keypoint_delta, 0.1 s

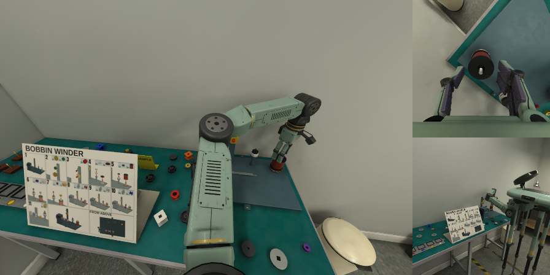R 353 439 477, -1 100 2, -80 0 -61, 69. Base. Camera 554, 0 58 81, 100 0 0

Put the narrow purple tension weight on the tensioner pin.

R499468483471500478529500522
